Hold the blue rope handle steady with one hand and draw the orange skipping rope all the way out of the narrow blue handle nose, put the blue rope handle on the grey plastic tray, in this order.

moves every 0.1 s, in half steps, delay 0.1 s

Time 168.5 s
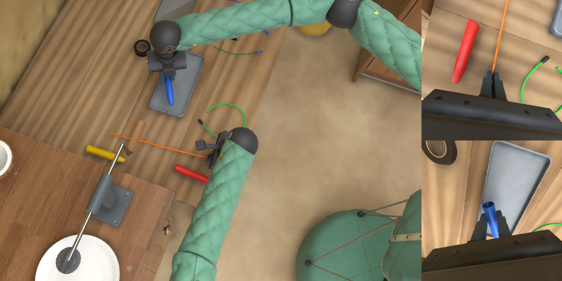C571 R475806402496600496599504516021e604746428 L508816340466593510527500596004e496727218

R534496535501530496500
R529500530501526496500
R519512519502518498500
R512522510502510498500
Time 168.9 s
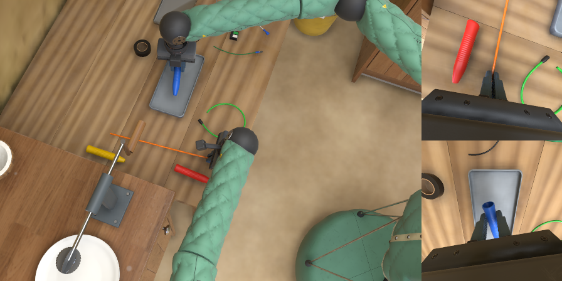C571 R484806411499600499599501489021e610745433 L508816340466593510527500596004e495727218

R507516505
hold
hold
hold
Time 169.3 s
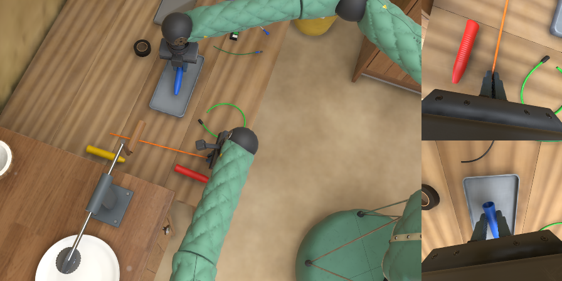C571 R485809413500600499599500485021e610747434 L508816340466593510527500596004e495727218

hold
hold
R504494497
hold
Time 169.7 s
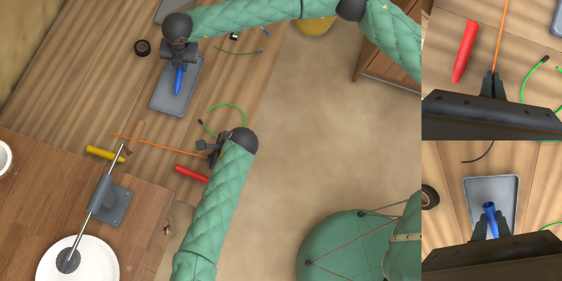C571 R485809413500600499599500485021e611747434 L508816340466593510527500596004e495727218

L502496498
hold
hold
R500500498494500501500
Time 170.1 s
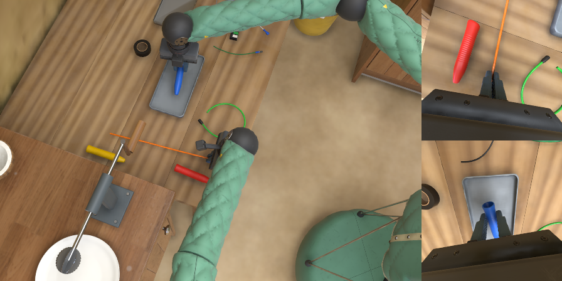C571 R485809413500600499599500485021e611746434 L508816339466593510527500596004e496727218

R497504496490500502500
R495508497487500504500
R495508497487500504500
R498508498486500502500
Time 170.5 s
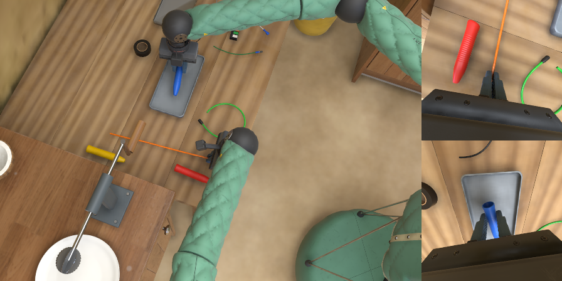C571 R484810412499600493599500485021e611749434 L508816339466593510527500596004e495727218

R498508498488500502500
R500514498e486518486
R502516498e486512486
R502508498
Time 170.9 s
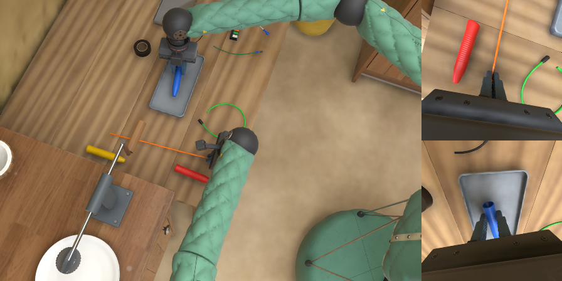C571 R484813412498599485599500485021e611752434 L508816339466593510527500596004e495727218

hold
hold
R502498500500500500523 L502498500500500500517
hold
hold
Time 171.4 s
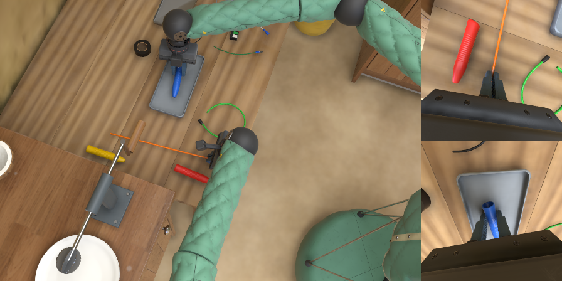C571 R484815412498599485599500485022e611752434 L508816339466593510527500596006e495727218

hold
R502494498 L502494498
R502480500 L506482497
R502464502 L510468496
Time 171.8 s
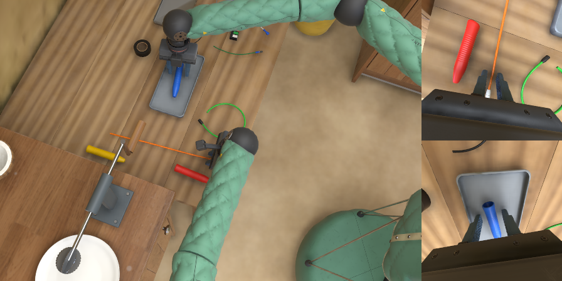C571 R484814412498599485599500485044e611752434 L508816339466593510527500596021e495727218

R503450506 L513454496
R503442506 L515444495e502480498
R503436504 L514436498e504470501
R503434504 L513436496e504472499
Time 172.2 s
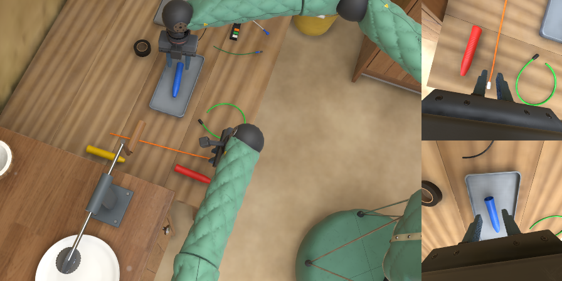C571 R484805413497599485599500485044e612748435 L510807339466593510527500596021e496722216

R503426504 L512428496e503474495
R503422504 L512424498e504472497
R502436502 L510438498e504476501
R502456502 L506458497
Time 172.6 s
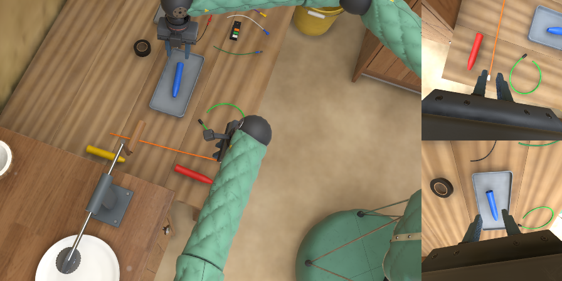C571 R484789414497599485599500485044e612741435 L513791338465593510527500596021e497714214

R502476500 L502476500
hold
hold
hold
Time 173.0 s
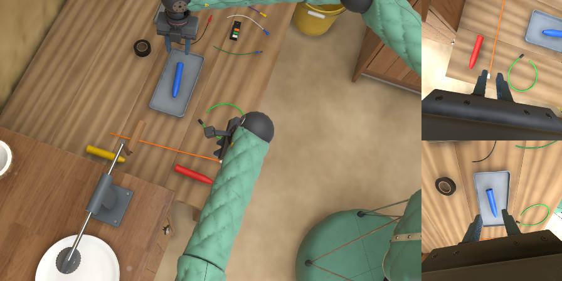C571 R484785414498599485599500485044e612738435 L513787338466593510527500596021e498711214

hold
hold
hold
hold
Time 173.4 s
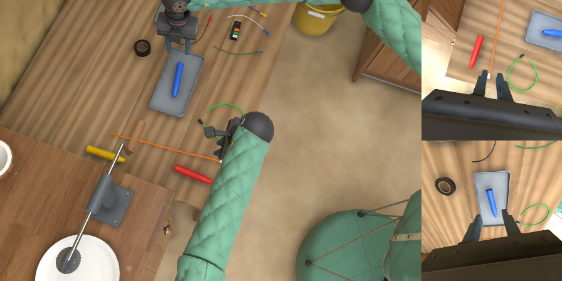C571 R484785414498599485599500485044e612738435 L513787338466593510527500596021e498711214

hold
hold
hold
hold
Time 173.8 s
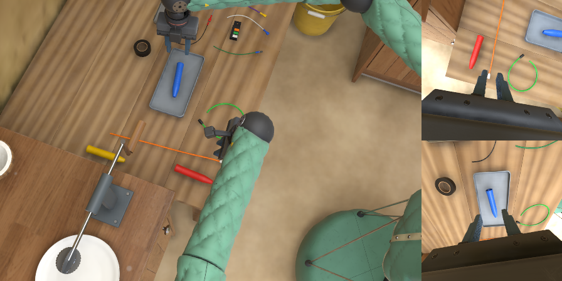C571 R484785414498599485599500485044e612738435 L513787338466593510527500596021e498711214

hold
hold
hold
hold
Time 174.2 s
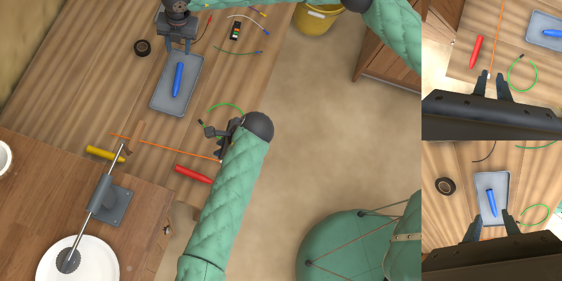C571 R484785414498599485599500485044e612738435 L513787338466593510527500596021e498711214

done
